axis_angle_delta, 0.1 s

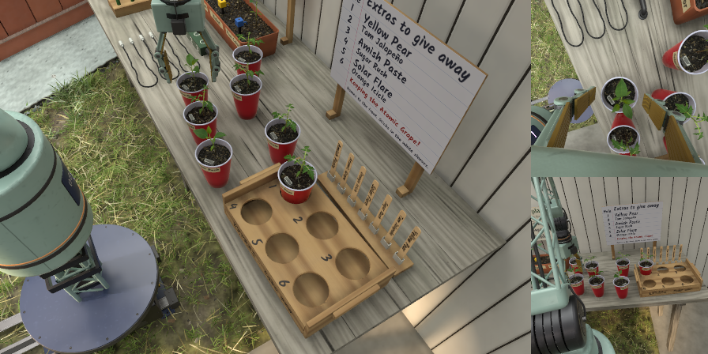R 553 109 925, 0 0 -100, 90 -44 0, 116. Base. Camera 291 -800 1672, 29 52 -80, 87 -48 1

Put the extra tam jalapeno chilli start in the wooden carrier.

position: 0.0 0.0 -1.5
base: 0.0 0.0 0.0
